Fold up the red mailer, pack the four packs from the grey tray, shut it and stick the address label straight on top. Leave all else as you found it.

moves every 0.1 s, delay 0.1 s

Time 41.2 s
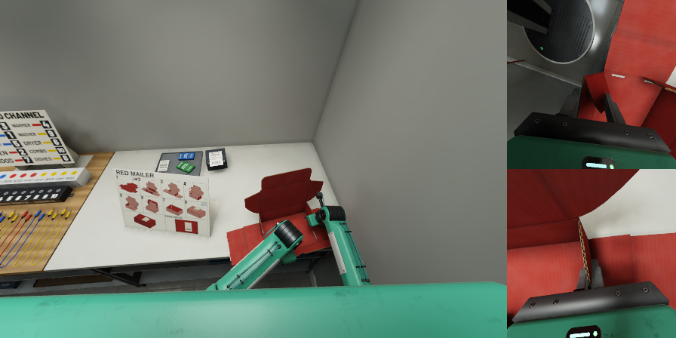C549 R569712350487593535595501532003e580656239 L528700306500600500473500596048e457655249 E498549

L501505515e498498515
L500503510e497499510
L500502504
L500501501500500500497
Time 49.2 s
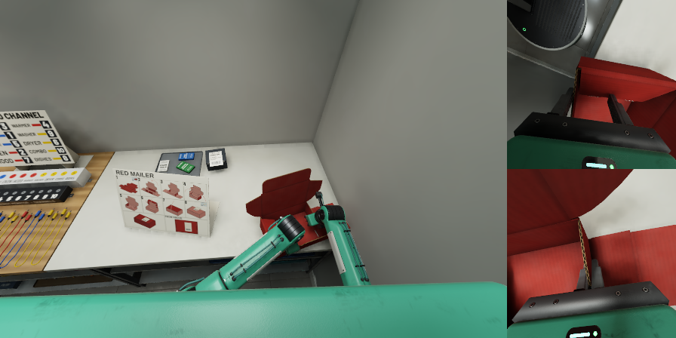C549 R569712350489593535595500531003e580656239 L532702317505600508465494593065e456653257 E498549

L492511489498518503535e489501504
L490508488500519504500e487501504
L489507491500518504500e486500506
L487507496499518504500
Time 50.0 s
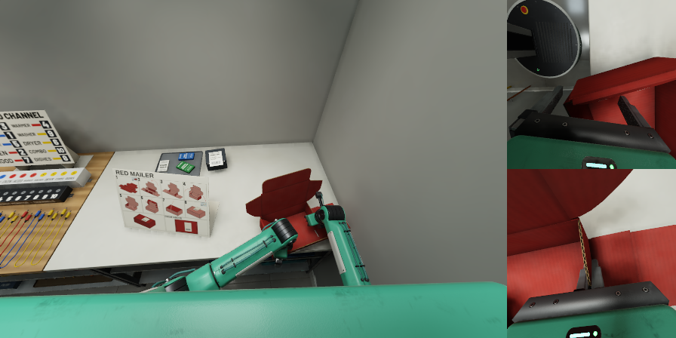C549 R569712350488593535595500531003e580656239 L525707312500600503518497598108e445653264 E498549

hold
hold
hold
hold
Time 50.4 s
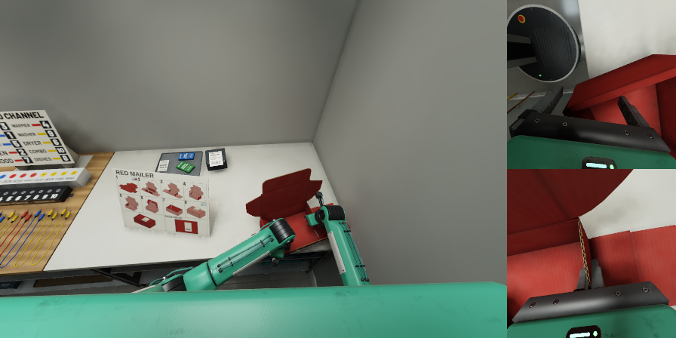C549 R569712350488593535595500531003e580656239 L524708313500600503521497598108e445653264 E498549

hold
L492504502499507501500
L488506504499515502496
L487507507500518502500e485495515
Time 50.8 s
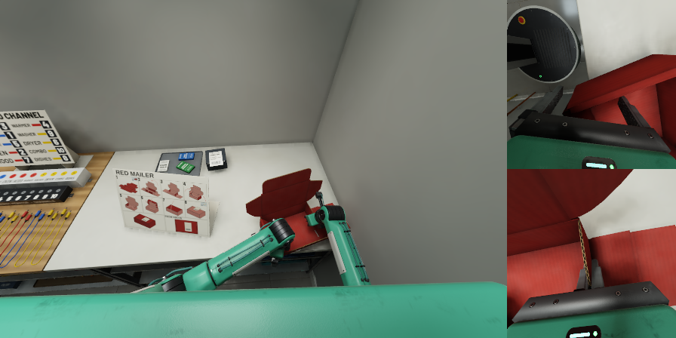C549 R569712350488593535595500531003e580656239 L523708313500600503529497596108e442652266 E498549

L487508509500518502484
L488507511499518502500
L488507511499518502488
L489506513499518502500
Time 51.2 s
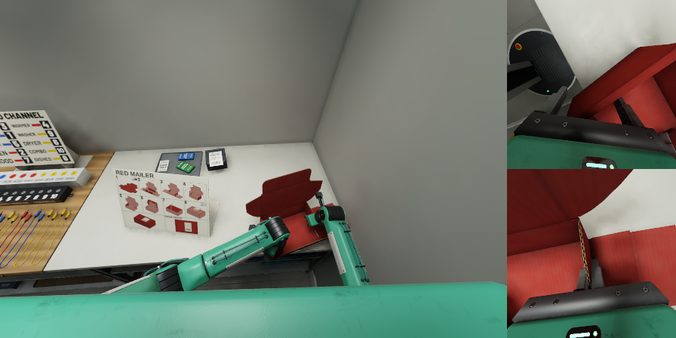C549 R569712351488593536595500531003e580656239 L519710317500600504555496583084e437650273 E498549

L489506512500517503487
L491505513500517503500
L491504512500517503488
L493504512500517503500e496491518
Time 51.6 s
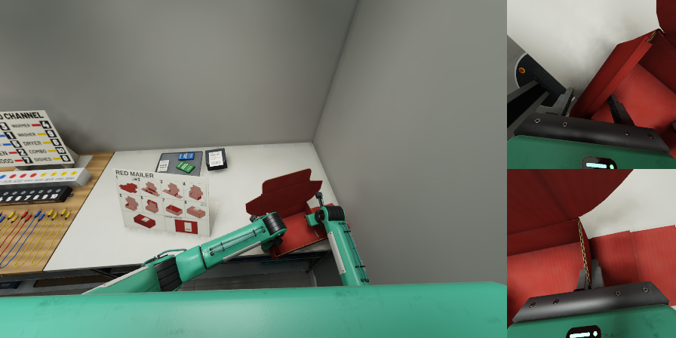C549 R569712350488593536595500531003e580656239 L518710322501600505577497564061e435647279 E498549

L492503511500518503488
L494502511500518503500
L494502509501516504487
L493502508506510505500
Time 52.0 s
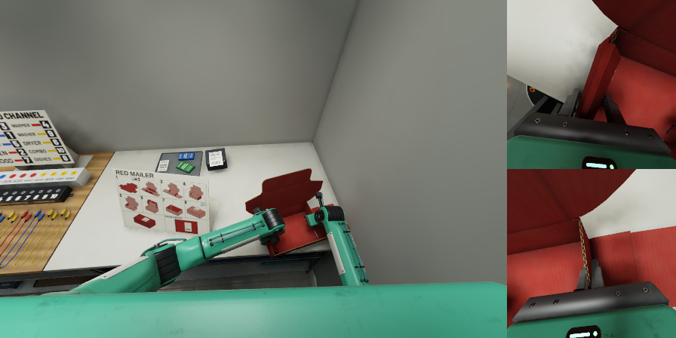C549 R569712350488593536595500530003e579656238 L517711326500600505591498541040e435643285 E498549

L492501506512503506490
L490500505516499509483
L490497505517497510490
L490495506517497510490
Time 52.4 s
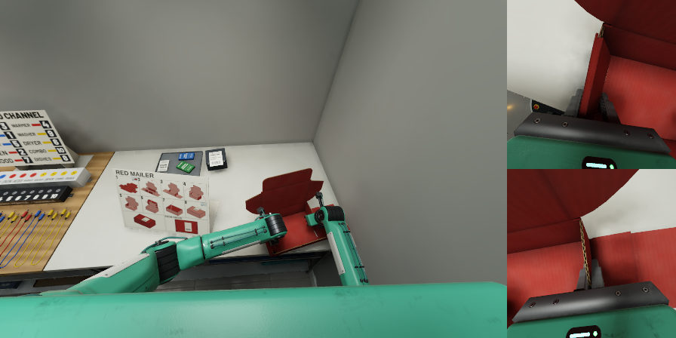C549 R568712350488593536595501530003e579656238 L516711327492597522594500534033e435644284 E498549

L489495506516496510490
L489499506513496509490
L491504504509496507490
L492509503506497506490e506500501
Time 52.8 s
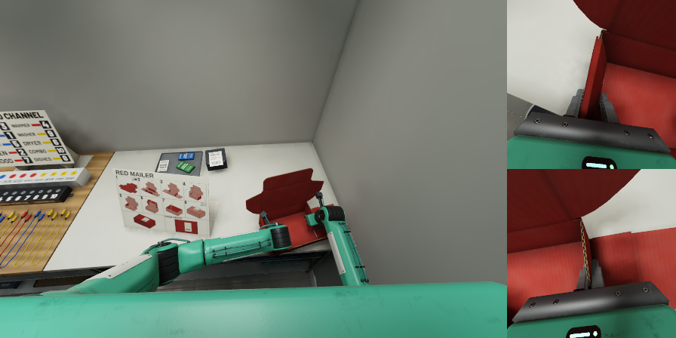C549 R568712350488592536595501530003e580656238 L515709329486591538594500534032e435644284 E498549

L493511502503497506490
L493511502502497506500
hold
hold
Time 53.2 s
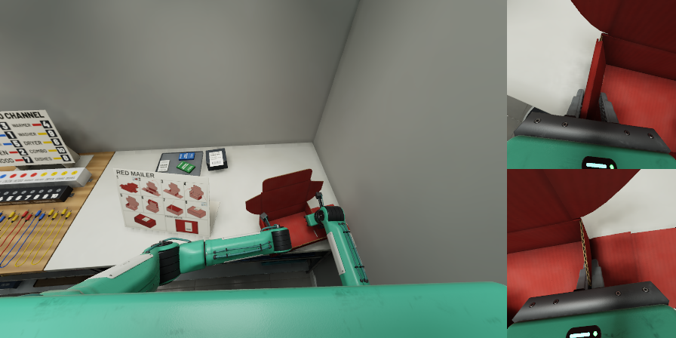C549 R569712351489592537595500530003e580656239 L515710330485591539594501535030e436644285 E498549

hold
hold
L495511502503498504490
hold
